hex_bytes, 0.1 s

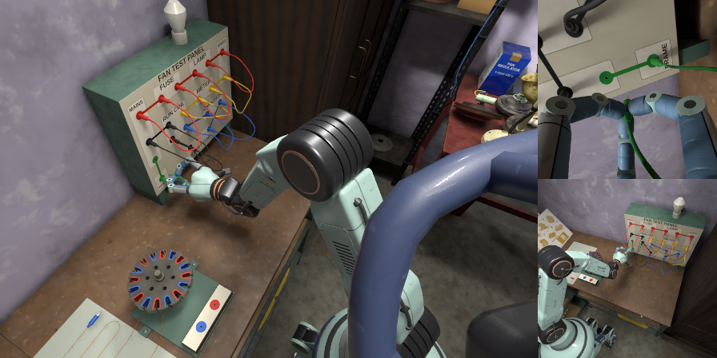R -232 659 540, -86 25 45, -18 67 -72, 6, tips 0 -11 130, 11 4 133, -10 4 133. Base. Camera 852, 4 77 63, 100 -5 0

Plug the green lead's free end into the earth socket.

8287A87D38407D965EFFF800800800800800800800800800800800800
